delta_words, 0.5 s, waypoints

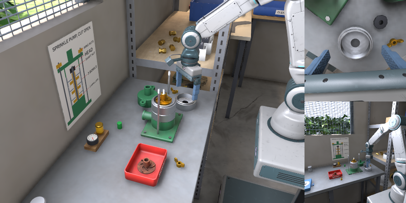R 144 552 895, 0 100 0, -46 0 89, 108. Base. Camera 629, 0 56 83, 100 -1 0

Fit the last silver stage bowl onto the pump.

R down 52 tipaway 0
